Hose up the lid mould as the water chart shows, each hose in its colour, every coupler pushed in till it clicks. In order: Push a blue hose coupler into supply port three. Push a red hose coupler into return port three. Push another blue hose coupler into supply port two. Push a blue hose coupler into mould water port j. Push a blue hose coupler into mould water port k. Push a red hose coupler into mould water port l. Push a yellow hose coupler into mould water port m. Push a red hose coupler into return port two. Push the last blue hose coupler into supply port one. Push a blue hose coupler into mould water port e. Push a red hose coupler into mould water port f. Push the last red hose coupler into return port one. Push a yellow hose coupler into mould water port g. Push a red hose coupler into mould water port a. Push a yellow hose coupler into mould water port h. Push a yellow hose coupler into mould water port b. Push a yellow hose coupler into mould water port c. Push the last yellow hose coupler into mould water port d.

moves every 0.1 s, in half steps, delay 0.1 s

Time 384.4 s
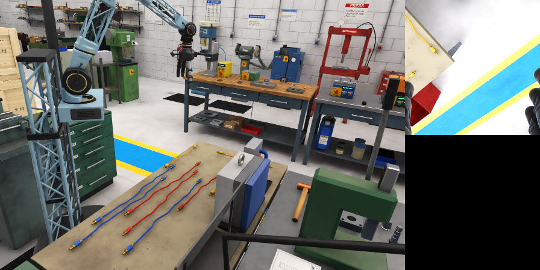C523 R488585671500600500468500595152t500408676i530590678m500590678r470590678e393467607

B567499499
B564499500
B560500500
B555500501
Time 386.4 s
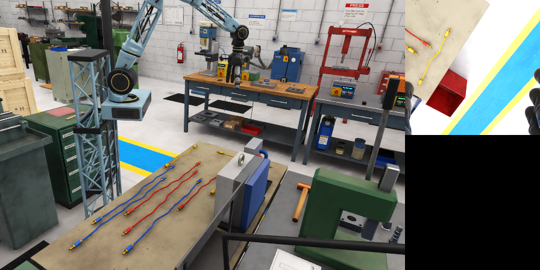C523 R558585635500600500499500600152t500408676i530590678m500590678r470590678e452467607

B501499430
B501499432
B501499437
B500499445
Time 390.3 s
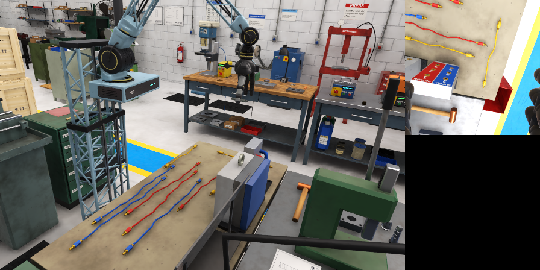C523 R559586574500600500534500594152t500408676i530590678m500590678r470590678e467447577

Re519472496
R500498502e519474496
Re519474496
Re521474497
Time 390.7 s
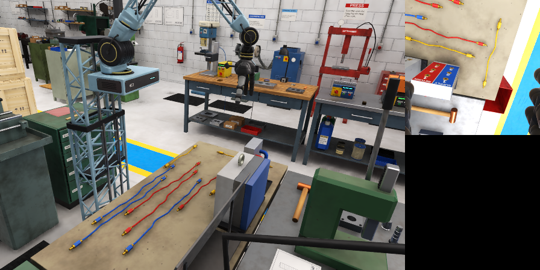C523 R559586574500600500534500594152t500408676i530590678m500590678r470590678e471442576

Re521474497
Re521476497
Re521476497
Re521476497
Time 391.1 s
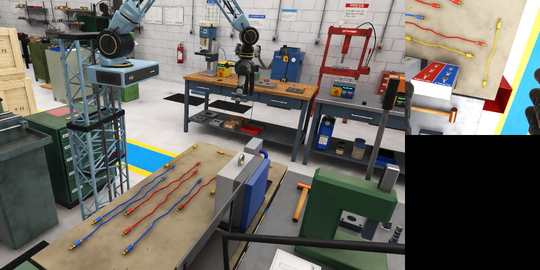C523 R559585575500600500534500594152t500408676i530590678m500590678r470590678e476436575

R498498500e517480498
Re513484499
Re510488500
Re508490500
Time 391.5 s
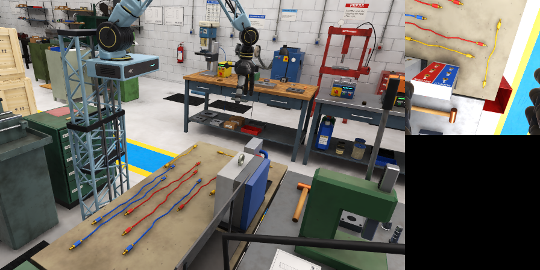C523 R559586575500600500534500594152t500408676i530590678m500590678r470590678e480432575

Re507492497
R500498500
Re504494501
hold
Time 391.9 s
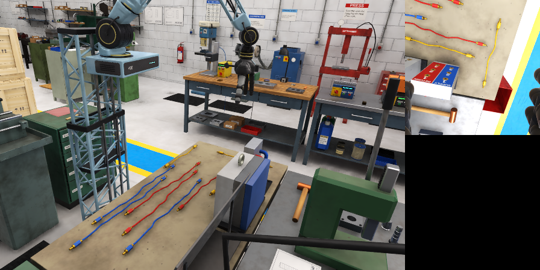C523 R559585575500600500534500594152t500408676i530590678m500590678r470590678e482431575

hold
hold
hold
hold
Ri500503499r500503499
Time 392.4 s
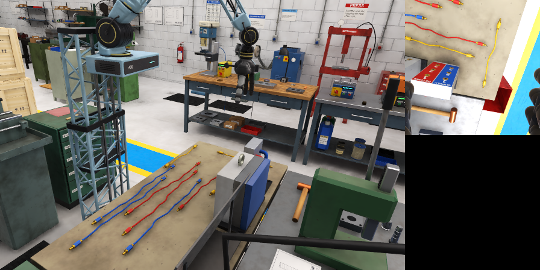C523 R559585575500600500534500594152t500408676i530590678m500590678r470590678e482430575

Ri500512494r500512494
Ri500520490r500520490
Ri500528482r500528482
Ri500522485r500522485
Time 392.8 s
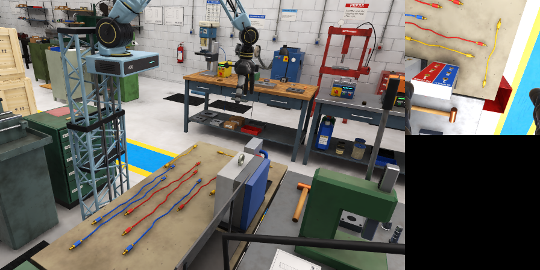C523 R559585575500600500534500594152t500407676i530604672m500590678r470604672e482430575

Ri500515488r500515488
Ri500508494r500508494
hold
hold
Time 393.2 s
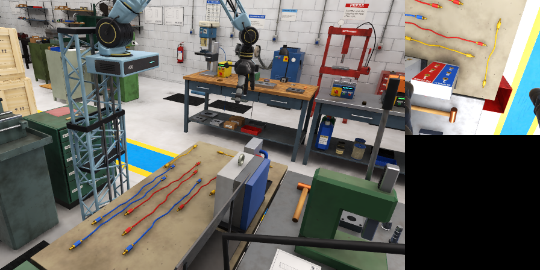C523 R559585575500600500534500594152t500407676i530624657m500590678r470624657e482430575

R485512493t500504500m500496500
R463534482500502498500t500507500m500493500
R444552473501504496500t500510500m500490500
R435560469499506496500t500511500m500490500
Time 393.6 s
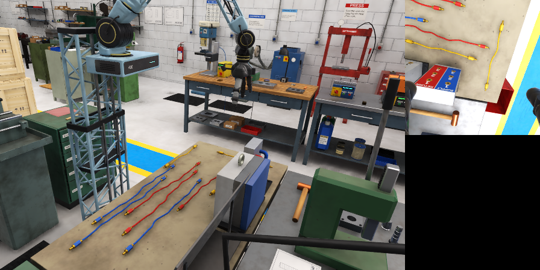C523 R554590572501600500535500594149t500412676i530625657m500585679r470625657e482430574

R431564470499506496500t500510499m500490499
R429566470499506496500t500508499m500489499
R429566468499506496500t500507500m500489500
R429566468497508495500t500506500m500489500
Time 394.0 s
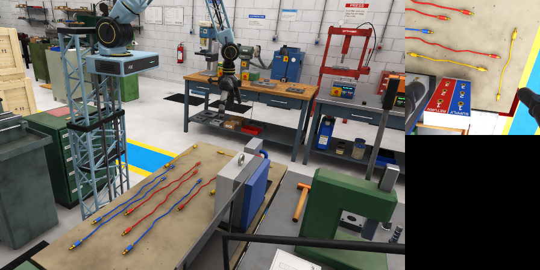C523 R539605565504600499539499592124t500424676i530625657m500571678r470625657e483432570

R431564468497508495500t500507500m500489500
R431564470497506495500t500507500m500489500
R431564468499506496500t500508500m500489500
R429566468498508498500t500508499m500488500
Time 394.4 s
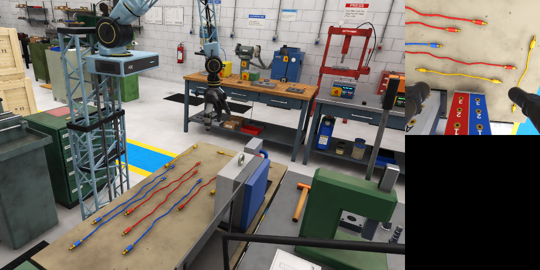C523 R524619558508600497544500590104t500431676i530625657m500558678r470625657e488438567

R432564466497508497500t500509500m500488498
R435562471497506495500t500509499m500488492
R440556474t500509500m500488487
R446548476498504498500t500509500m500489485
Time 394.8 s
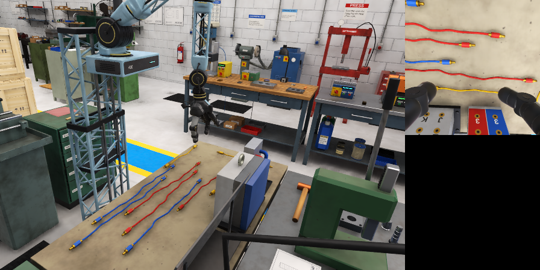C523 R510634551510599495549499587080t500440676i530625657m500543673r470625657e496448563

R465532484t500509500m500490489
R485514495t500510497m500490494
Rt500511491m500490498
Rt500512487m500490500
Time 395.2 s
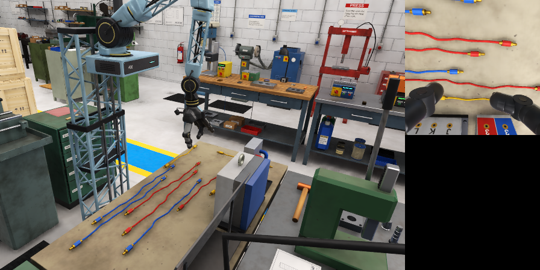C523 R504639548511599495550499587056t500451675i530625657m500530660r470625657e499455559

Rt500511485m500495500
Rt500510489m500495500
Rt500509494
Rt500507498
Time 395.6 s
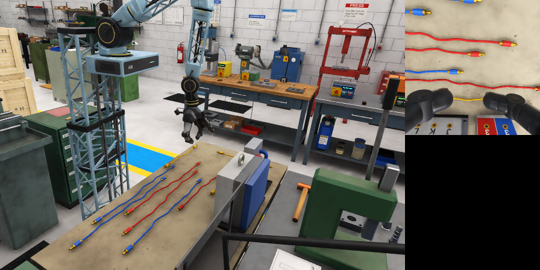C523 R504639549511599494550500587034t500465659i530625657m500522660r470625657e500455560

Rt500506500
Rt500505501
R505506489500492500500t500506500
R513518470498480498500t500505500
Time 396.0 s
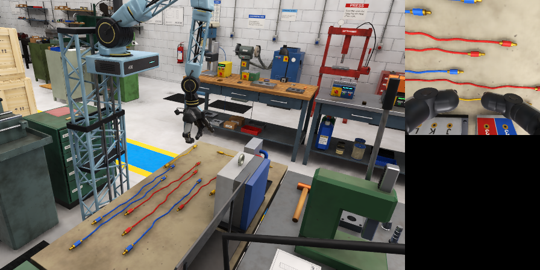C523 R504639548511599494549500587025t500472658i530625657m500521660r470625657e500455560

R518526457499470496500t500500499m500499500
R518528455499466494500t500501499i500499501m500495498r500499501e493528439
R516524456499464494500t500501500i500500499m500500501r500500499e488526436
R513520460501464494500t500501500m500499500e484522441
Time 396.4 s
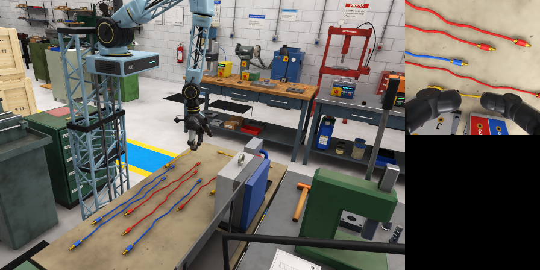C523 R507645539514599496528499596021t500474657i530624657m500518659r470624657e499461551

R515518462502464492500t500503501m500502501e482520441
R515518462502466492500i500505496r500505496e477520436
R515516462501466494500t500502500i500505496r500505496e472518434
R514514464501464494500m500501500e464518431
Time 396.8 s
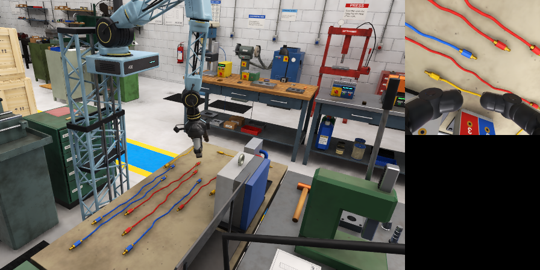C523 R511649531519598502501498600020t500477658i530621660m500520660r470621660e496465538

R512514466501464494500e456520423
R513516468504466493500e446522412
R511514470503468495500e442524413
R510510475503474495500e443522424
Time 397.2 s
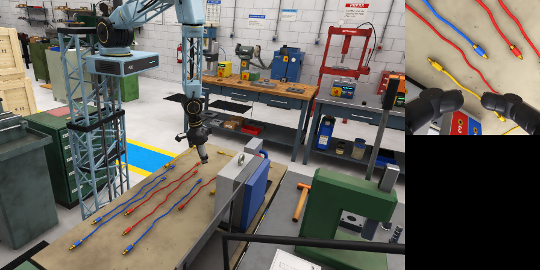C523 R513653524521597509474497596020t500477658i530625657m500520660r470625657e486470522

R508508481503478497500e435524422
R508508481503480497500e421530415
R506510483503482497500e411538411
R506506481503486497500e403544411
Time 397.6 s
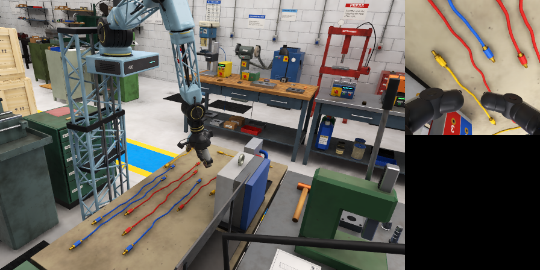C523 R515655519521597513457497590020t500477658i530625657m500520660r470625657e473475505

R508504483503486497500e409548422
R508504483501486496500e416550434
R508508481501484496500e419556441
R512512472503476497500e411574439
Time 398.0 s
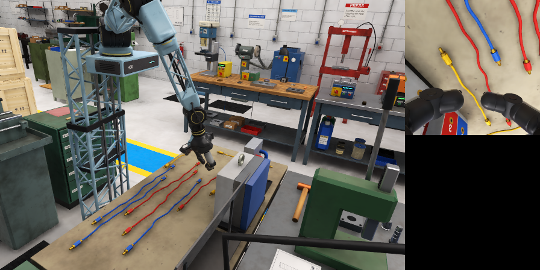C523 R516656515521596517447497585020t500477658i530625657m500520660r470625657e453485488

R513516468503470497500e405592440
R515518460503466495500e416594453
R517522459505466495500e428600463
R519526459505466497500e440606474
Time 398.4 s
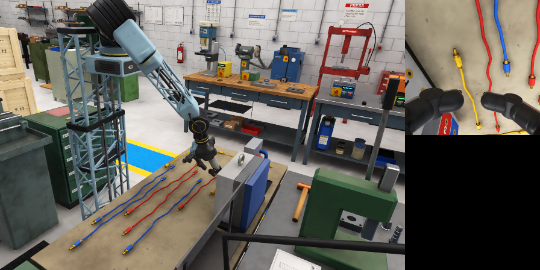C523 R519660508518595524429495570020t500477658i530625657m500520660r470625657e434503476

R519534461503466497500
R516544475503472497500
R514544491502480498500
R506532499
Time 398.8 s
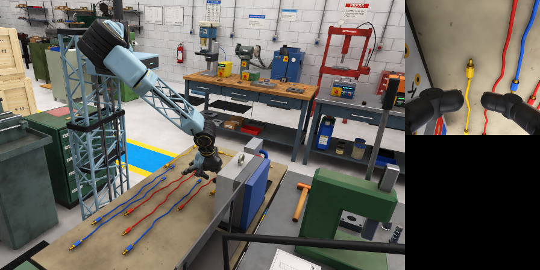C523 R522668501513594532414494551020t500477658i530625657m500520660r470625657e426524473

hold
hold
R502500498500500500500
Rt500498501
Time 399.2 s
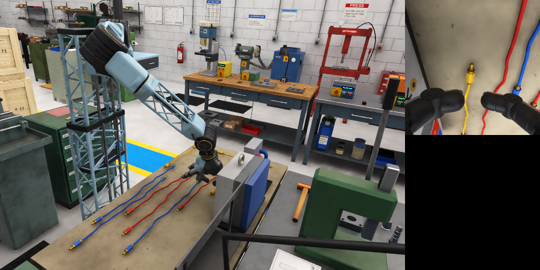C523 R523670502513594532413495549019t500478658i530625657m500520660r470625657e427529473

hold
R505502503
R516512520t500498500
R528522539
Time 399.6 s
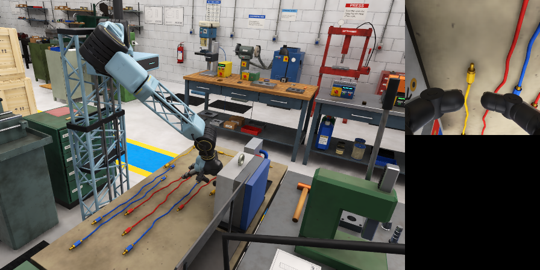C523 R523671502513594532413495549019t500478658i530625657m500520660r470625657e427529473

R536530551500502502500
R536534551
R529538535502500502500t500497500
R518540518
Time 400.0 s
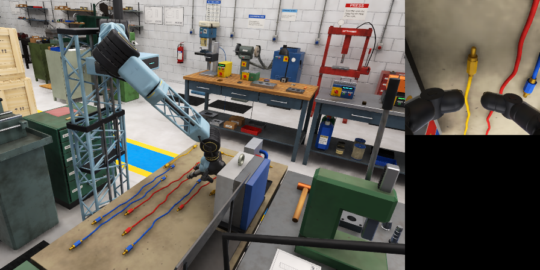C523 R529678512514594531414496551019t500478658i530625657m500520660r470625657e436531476

R511534507
R510526502e511530507
R507514497e507518504
Re505512503
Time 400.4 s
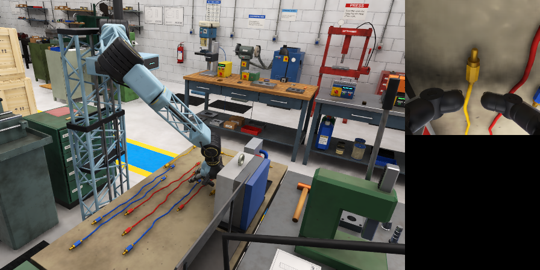C523 R530684514515594531414497551019t500478658i530625657m500520660r470625657e439537477

hold
Rt500497501
R507502495
R509502496
R510500494t500501500m500498500
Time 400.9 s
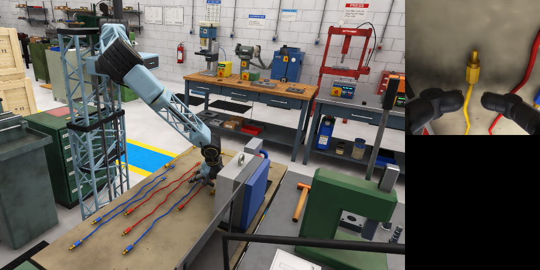C523 R530684514515594531414497550020t500478658i530625657m500520660r470625657e439537477

R510500494t500505500m500495500
Rm500495500
Rt500504500m500495500
Rt500503500m500495500
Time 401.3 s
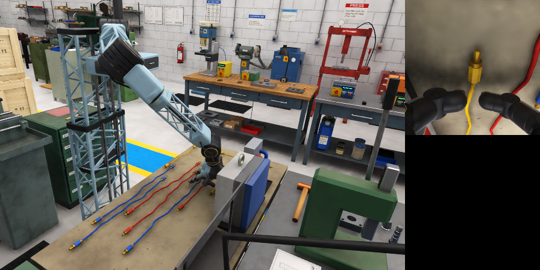C523 R531684514515594531414497551011t500482658i530625657m500517660r470625657e439537477

Rt500502500m500495500
Rt500503500m500495500
Rt500503500m500495500
Rt500504500m500495500
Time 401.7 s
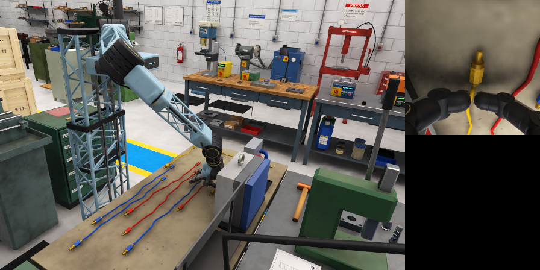C523 R531684514514594531414496550002t500486658i530625657m500511660r470625657e440538477

Rt500504500
Rt500501499i500499501m500497498r500499501
Rt500502499i500496504m500496498r500496504
Ri500494505m500495497r500494505
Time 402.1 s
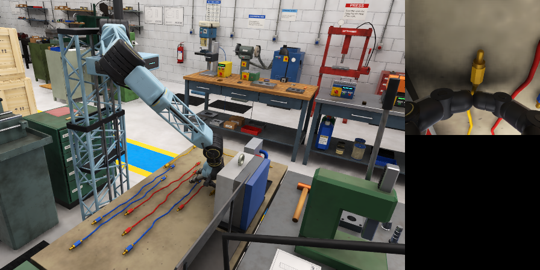C523 R531684514513594532414495550000t500489658i530625657m500509661r470625657e440539478

Ri500494505r500494505
Ri500495504m500496498r500495504
Rt500501499i500496503r500496503
Rt500497499i500499500m500502499r500499500
Rt500491500i500505496m500509500r500505496
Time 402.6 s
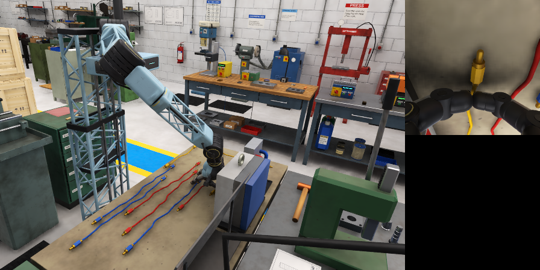C523 R531684514513594532414495550000t500489658i530618663m500508660r470618663e440539478

Rt500487501i500508493m500514500r500508493
Rt500487501m500512500
Rt500488501m500507500
Rt500490500
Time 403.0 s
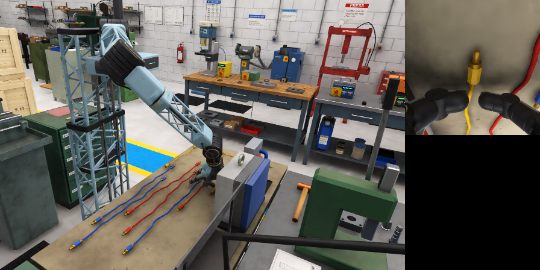C523 R530685514513594532414494550014t500482658i530623658m500519660r470623658e440539478

Rt500490501
Rt500490501
hold
R508492490t500491501
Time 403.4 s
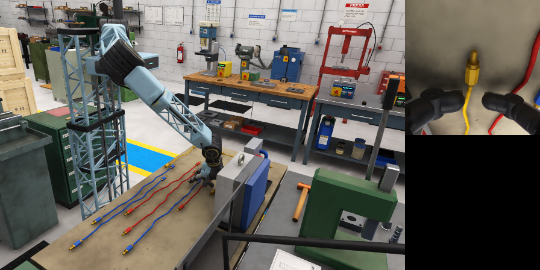C523 R530685515513594532414495550020t500478657i530624657m500522660r470624657e440539478

R504490482
R497488475t500491501
R489490465
R486494462
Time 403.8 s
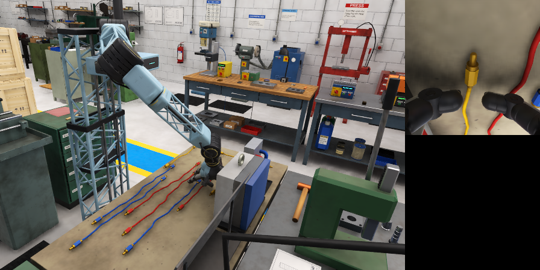C523 R529684513514594531414496550023t500476658i530624657m500522660r470624657e438538477

R489498469
R495502478t500496501
R501504488t500497500
R504504493t500501500m500498500
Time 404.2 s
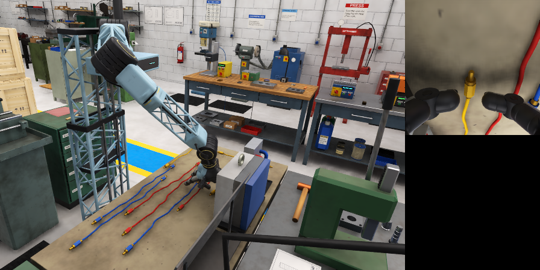C523 R525684508514594531413496550026t500472658i530624657m500522660r470624657e434537476

Rt500506500m500495500
Rt500506500
Rt500505500m500495500
Rt500504500m500495500
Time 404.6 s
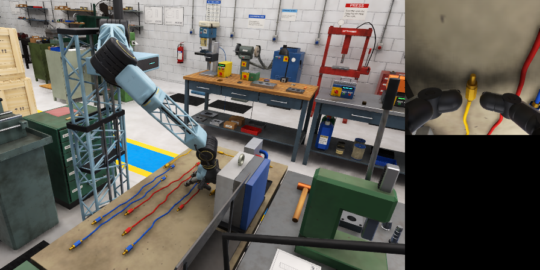C523 R526684507514594531414496550018t500476658i530624657m500518660r470624657e434538476

Rt500503500m500495500
Rt500504500m500495500
Rt500504500m500495500
Rt500505500m500495500
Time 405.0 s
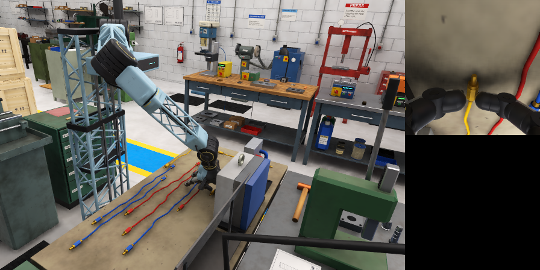C523 R526684507513594532414495550009t500480658i530624657m500513660r470624657e434539476

R500500500t500505499m500495500
Rt500501499m500498499
Rt500502497i500497503m500495496r500497503
Rt500504496i500494505m500492495r500494505
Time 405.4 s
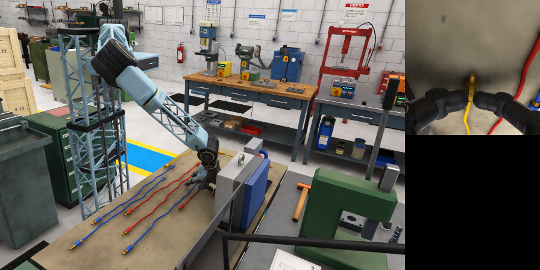C523 R526684507513594532414495550005t500482659i530624657m500511661r470624657e434539476

Ri500493506r500493506
Rt500503499i500492506m500496499r500492506
Rt500502500i500492506m500498500r500492506
Rt500502500i500492506r500492506
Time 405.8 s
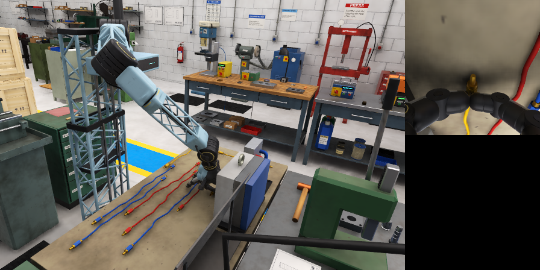C523 R526684507513594532414495550000t500485657i530616663m500505658r470616663e434539476

Ri500493505m500498500r500493505
Ri500492505r500492505
Rm500499500
Rt500499500i500502499m500504501r500502499
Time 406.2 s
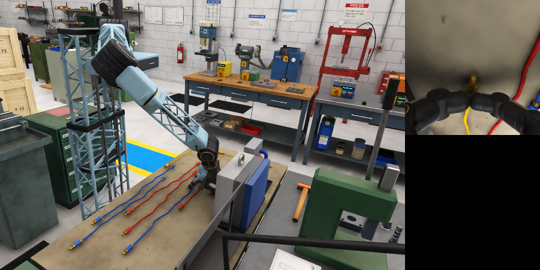C523 R526684507513594532414494550000t500485657i530608669m500505658r470607670e434539476

Rt500495501i500506496m500511502r500513491
Rt500492502i500511493m500514502r500518487
Rt500493501i500515489m500514502
Rm500512502
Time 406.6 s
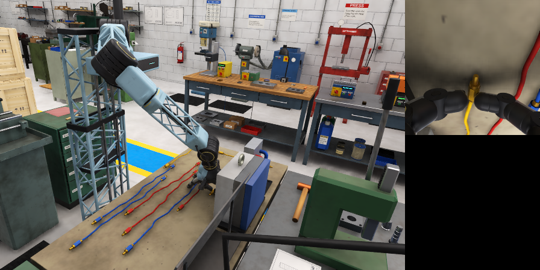C523 R526684507513594532414494550011t500481658i530616664m500515659r470620661e434539476

Rt500496500m500505500
Ri500503497m500501500r500501499
R500500498m500498500
R500504498t500497500i500503497
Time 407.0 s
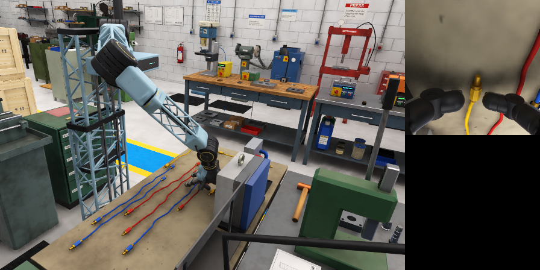C523 R526685507513594532414495550021t500478658i530622659m500522660r470624657e434539476

R500506498
R500508500i500504496
R500508500
hold
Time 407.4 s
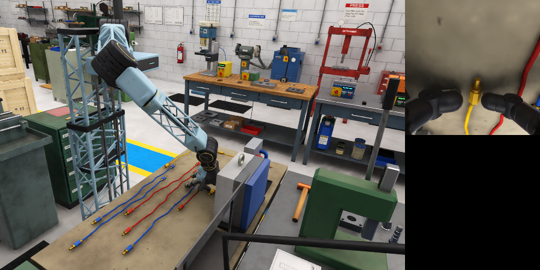C523 R525686507513594532414495550021t500476658i530622659m500521660r470624657e434539476

Ri500504496
Rt500500501
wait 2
R500504500t500501500
R500508500
R500508500i500505495
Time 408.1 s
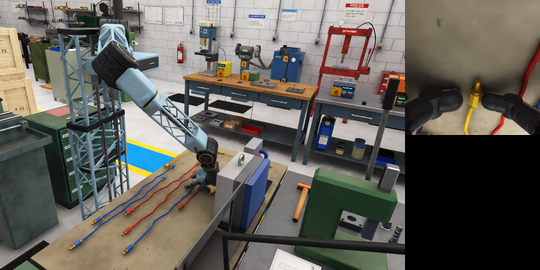C523 R525687507513594532414495550021t500476658i530622659m500521660r470625657e434540476

R500500500
Ri500505495
hold
Ri500505495
Ri500504496
Rt500501500i500503497
Ri500501499m500499500
Rt500505500m500495500
hold
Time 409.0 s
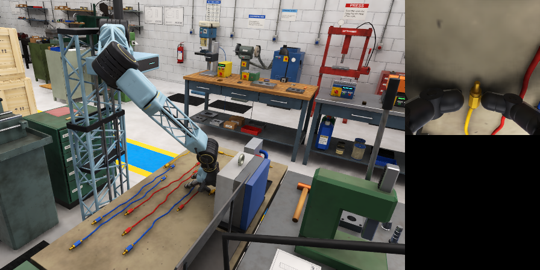C523 R525687507513594532414495550019t500478658i530623658m500520660r470625657e434541476

Rt500505500m500495500
Rt500504500m500495500
Rt500500499m500499500
Ri500501499m500497498r500499501
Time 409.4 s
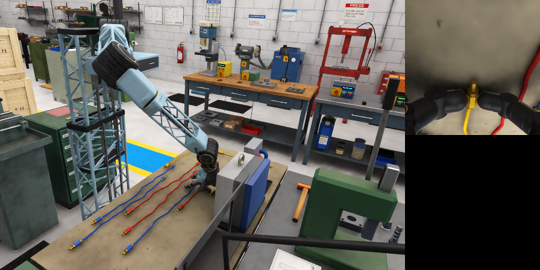C523 R525687507513594532414494550010t500482658i530623658m500516661r470625657e435541476

Rt500501498i500498502m500494496r500495505
Rt500503498i500493505m500492496r500493506
Rt500504498i500490508m500494497r500493506
Rt500503499i500491507m500497500r500492506
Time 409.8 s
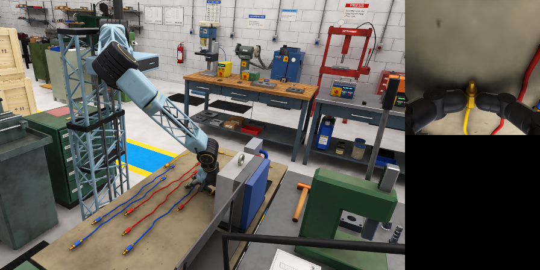C523 R525687507512594532414494550008t500481657i530621660m500513659r470618663e435541476

Rr500497502
R502502500t500504499i500492506m500497499
Rm500496498r500502498
hold
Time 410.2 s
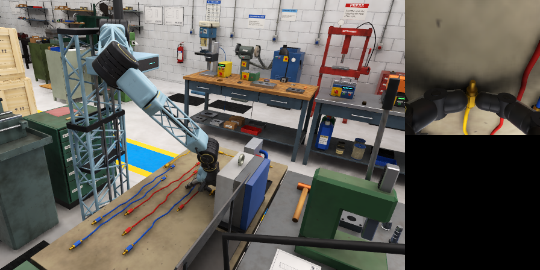C523 R525687507512594532414493550008t500482658i530619662m500513660r470609669e435540476

hold
Rt500504498i500492506m500495498r500504497
hold
Rt500505497m500493497r500503498
